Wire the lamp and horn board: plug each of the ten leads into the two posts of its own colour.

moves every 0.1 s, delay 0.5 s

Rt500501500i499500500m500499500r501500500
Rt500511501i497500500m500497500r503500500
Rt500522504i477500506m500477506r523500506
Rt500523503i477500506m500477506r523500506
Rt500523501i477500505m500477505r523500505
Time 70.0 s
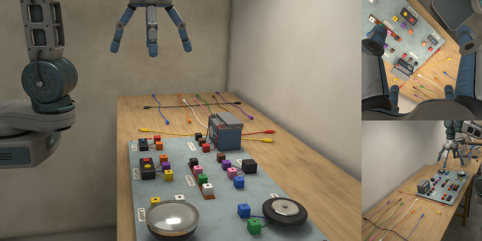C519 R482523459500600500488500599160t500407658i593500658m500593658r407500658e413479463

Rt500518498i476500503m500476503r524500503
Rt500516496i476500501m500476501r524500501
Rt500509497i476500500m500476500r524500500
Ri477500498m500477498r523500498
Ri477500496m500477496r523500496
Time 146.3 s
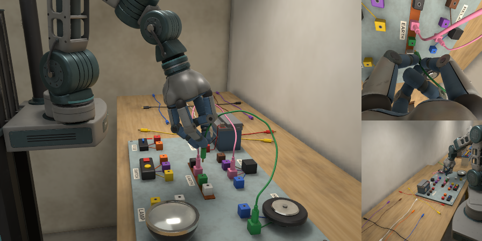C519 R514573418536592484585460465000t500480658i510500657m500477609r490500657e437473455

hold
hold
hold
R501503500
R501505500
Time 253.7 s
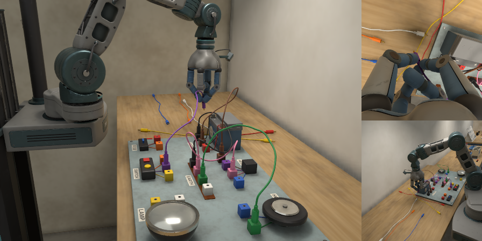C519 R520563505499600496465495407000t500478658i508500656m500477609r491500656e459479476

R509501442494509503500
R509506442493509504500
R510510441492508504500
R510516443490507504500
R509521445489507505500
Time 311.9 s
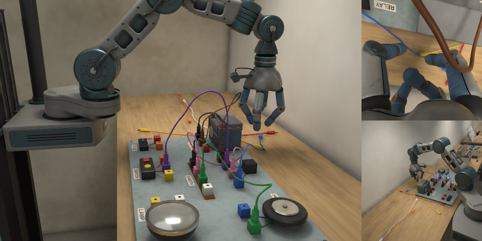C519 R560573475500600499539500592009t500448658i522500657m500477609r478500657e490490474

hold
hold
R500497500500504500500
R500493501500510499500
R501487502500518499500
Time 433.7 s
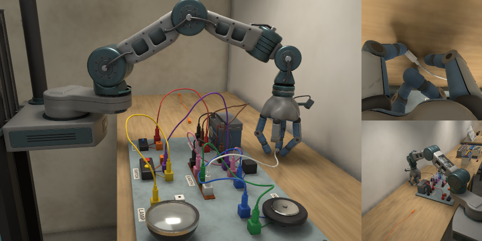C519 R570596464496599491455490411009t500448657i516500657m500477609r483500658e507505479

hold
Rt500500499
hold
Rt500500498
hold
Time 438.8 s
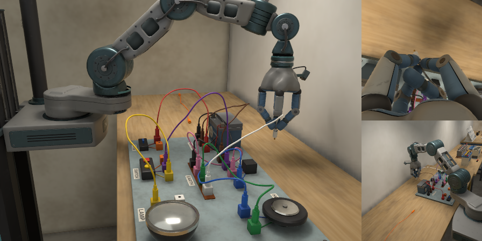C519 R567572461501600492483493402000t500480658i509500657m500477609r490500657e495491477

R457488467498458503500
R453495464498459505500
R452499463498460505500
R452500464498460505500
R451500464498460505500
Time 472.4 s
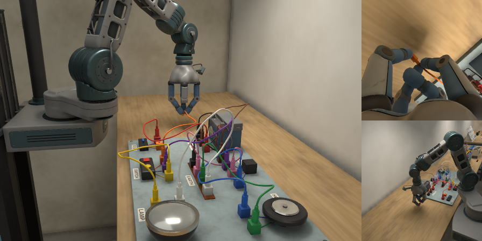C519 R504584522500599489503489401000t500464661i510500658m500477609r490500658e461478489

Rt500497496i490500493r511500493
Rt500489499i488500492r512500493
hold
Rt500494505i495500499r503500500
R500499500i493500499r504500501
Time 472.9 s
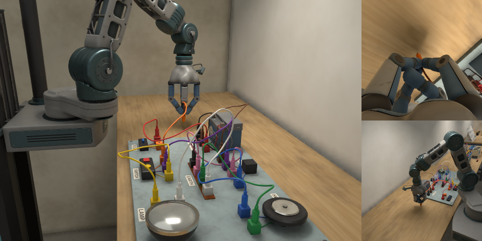C519 R504584522500599489503489401000t500489655i510500657m500477609r491500656e461478489

R500494499t500501503i490500498r506500500
R499487497501502500500i488500496r507500499
R498477494502504500500i485500493r508500497
R498467492503505500500i485500491r510500494
R497456490504506500500
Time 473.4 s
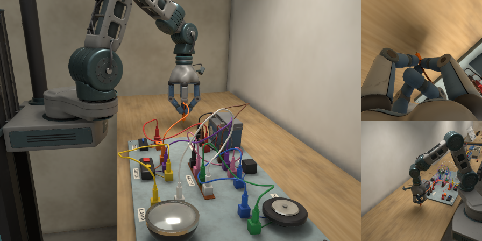C519 R504584522500599489503489401000t500479656i510500657m500477609r491500656e461478489

R496449488504508500500
R493449481502509500500
R491453472501510501500
R486466461498511501500
R483481452494511501500
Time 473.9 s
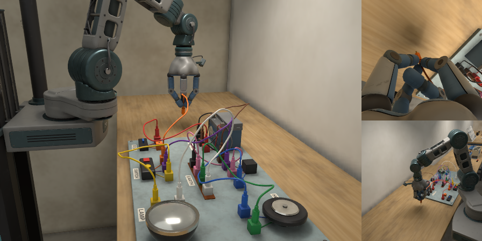C519 R503572520500600493497493400000t500480657i510500659m500477609r491500659e453475480

R481496447492509502500
R481506446490508502500
R481514447488508502500
R482520450487507502500
R485524456488506502500
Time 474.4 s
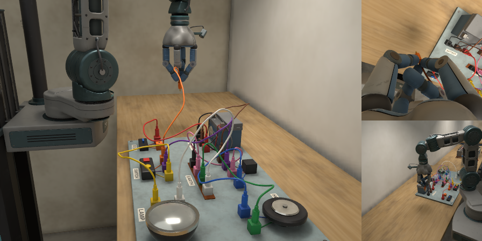C519 R498549505500600495479495402000t500480657i510500659m500477609r491500658e439473466

R488526465489504501500
R492528478492503500500
R496529489
R498530495
R499528498499500500500
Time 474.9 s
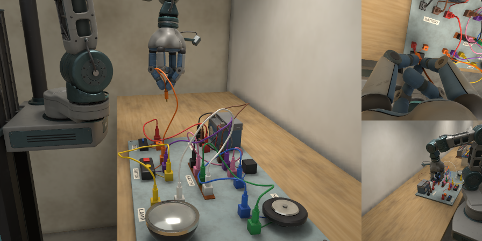C519 R488555477495597478466477409000t500480657i510500659m500477609r491500658e432473461

R500523500
R500516501
R500508500
R500503499501500500500
R500500500
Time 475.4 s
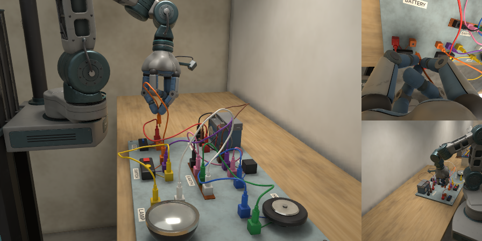C519 R485570468493595469463469413000t500480657i510500659m500477609r491500658e435473463

hold
R500500500
R499503500
R498506500
R499506500
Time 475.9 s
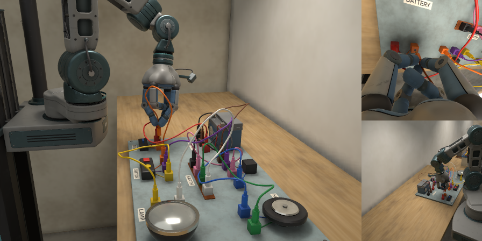C519 R485576468493595469463468413000t500480657i510500659m500477609r491500658e438473465

R500506500
R500506500
R500505500
R500503500
hold
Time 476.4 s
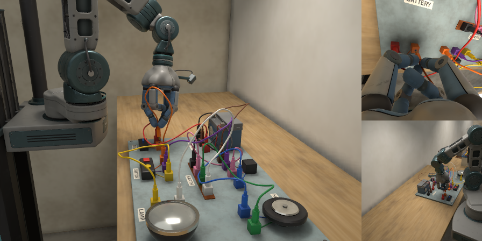C519 R485577468493595469463468413000t500480657i510500659m500477609r491500658e438473465

Ri497500496r502500497
Ri499500497r503500496
hold
R501500501498500501500i495500495r506500495
R501500502497500502500i492500495r508500495
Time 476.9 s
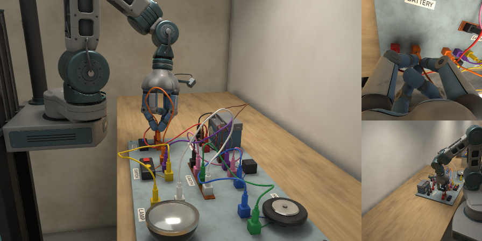C519 R485580468493595469463468413000t500480657i510500659m500477609r491500658e439473466

R502501503496500503500i490500495r509500496
R502502502496501504500
R502505502497501503500
R501509501
R500511499e505504502
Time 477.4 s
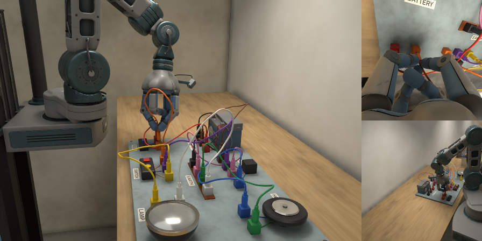C519 R485580469492594467463466413000t500480657i510500656m500477609r491500655e441473467

R499512499i494500499r502500500e504505501
R500514499i492500499r503500501
R501513500i491500499r504500501
Ri488500496r508500499
R500509500i485500494r510500497
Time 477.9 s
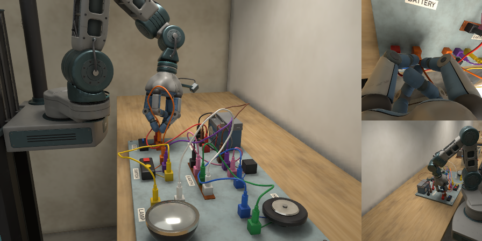C519 R485582469488592463464461416000t500480657i511500656m500477609r491500656e446473471

R500509500i483500490r512500494
hold
hold
hold
hold
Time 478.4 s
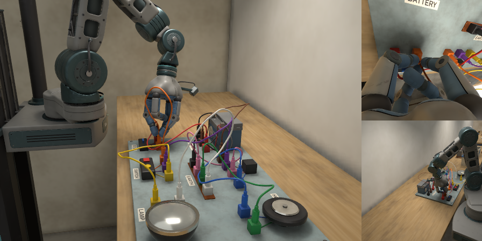C519 R485584469488592463463461416000t500480657i511500659m500477609r490500659e448475472

hold
Rt500490500i509500500r492500500
Rt500480500r491500500
Rt500479500i509500500r491500500
Rt500478500i509500499r491500499
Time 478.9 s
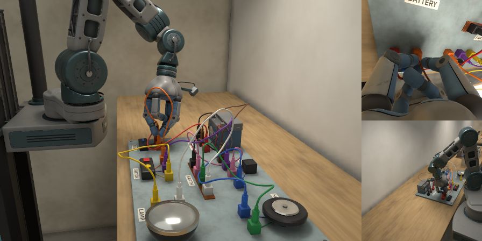C519 R485584469488592462463461416000t500480657i511500658m500477609r491500658e448475472

Ri507500500r492500500
Ri503500500r495500500
Ri499500500r498500501
hold
hold
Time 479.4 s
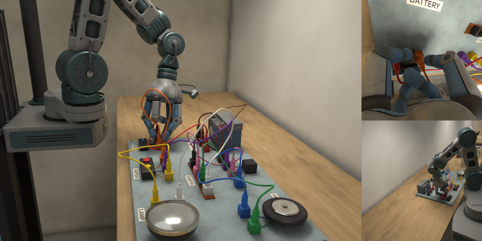C519 R485586469487592463464461415001t500457658i520500658m500477609r482500657e449475472

hold
hold
hold
R501494503
R502486506
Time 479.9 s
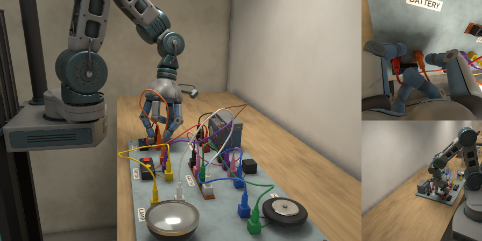C519 R485586469488592463464461415009t500449657i522500657m500477609r478500658e449475472

R503476510
R504466514
R506455518500500500500
R506446519501500499500
R504441514505499495500
R501439508509499491500
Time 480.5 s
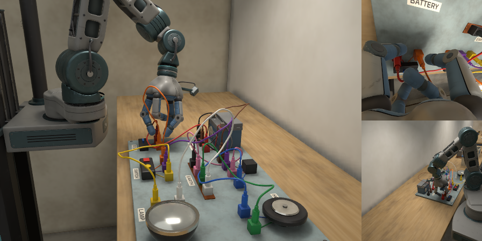C519 R486582471488592463464461415009t500449657i522500657m500477609r478500658e446474471

R497438501512499488500
R496440499513498487500
R494448498513498488500e481500481
R494459498511499489500e480498486
R495471498508500491500e483499490
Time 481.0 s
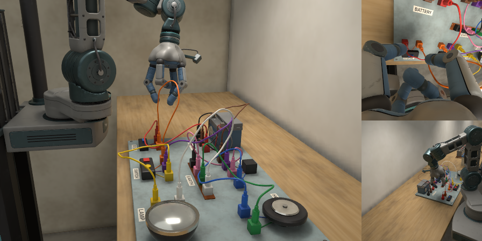C519 R489555479494595469463469413009t500449657i522500657m500477609r478500658e436473463

R498482499505499494500e488500494
R500492500e494500497
hold
hold
hold
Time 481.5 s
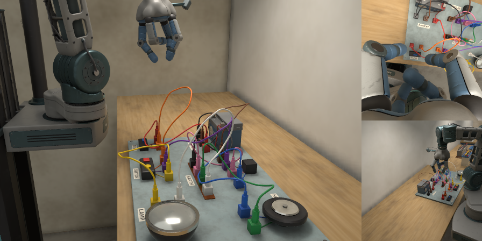C519 R487528479517598492461499408009t500449657i522500657m500477609r478500658e425473453

hold
Rt500509500i517500501m500516523r483500500
Rt500497500i525500500m500564547r475500500
Rt500483500i542500500m500583544r459500500
Rt500473500i539500501m500577528r461500501
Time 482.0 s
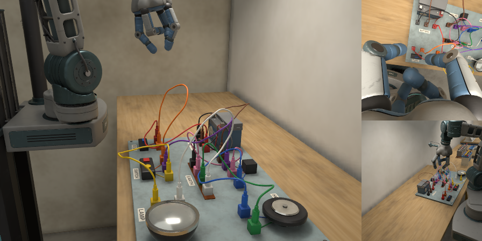C519 R487524479520598495462503407009t500449657i522500657m500477609r478500658e424473452

Rt500464500i545500499m500562508r455500499
Rt500473500i531500499m500541500r469500499
Rm500525498
Rt500493499i510500498m500514497r490500498
Rm500508498
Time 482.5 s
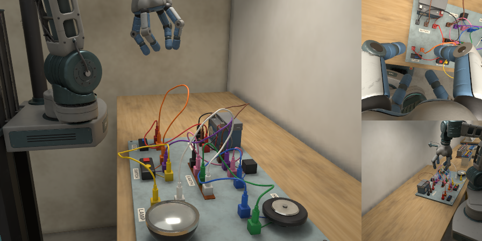C519 R486525479520598495462503407093t500436658i559500659m500548658r441500659e424473452

hold
Ri502500500
Rr499500500
hold
hold
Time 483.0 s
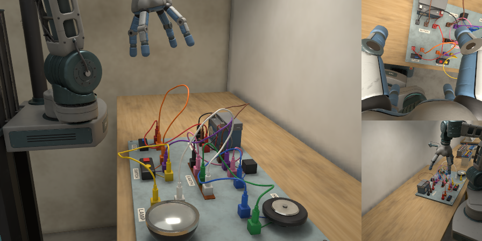C519 R486525479520598495462503407160t500407657i592500657m500591658r408500658e424473452

hold
hold
hold
hold
hold
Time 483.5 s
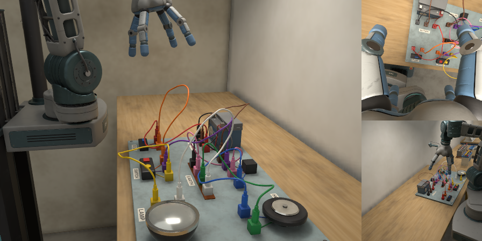C519 R486525479520598495462503407160t500406657i594500657m500593657r406500657e424473452

hold
hold
hold
hold
hold
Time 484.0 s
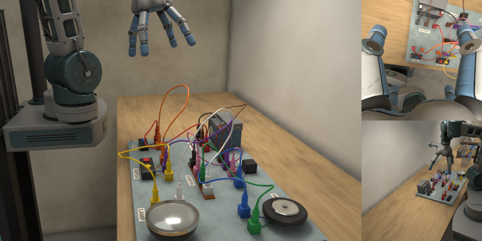C519 R486525479520598495462503407160t500406657i594500657m500593657r406500657e424473452

done
